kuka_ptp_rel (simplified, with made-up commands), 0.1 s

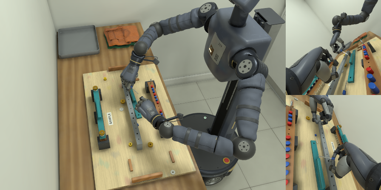R joints 55 30 -59 105 50 -69 11, 550 -35 122, 11 -1 -99, 64 76 6, 1, tips 18 35 106, 20 56 107, 6 45 63, -10 43 56, -22 42 51. L joints 38 56 -55 101 143 -31 -86, 521 116 131, 26 -64 -72, -25 68 -69, 9, tips 17 -30 107, 18 -64 108, 6 -43 74, -10 -40 66, -21 -40 59. Torso joints 688. Base. Camera 721 911 1143, -16 -65 -75, -97 23 1

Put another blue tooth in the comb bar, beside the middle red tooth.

R: PTP_REL {A1 0.43, A2 -2.19, A3 -3.26, A4 3.94, A5 -7.51, A6 -4.01, A7 2.73}
R: GRIP(0.0)
L: GRIP(8.8)
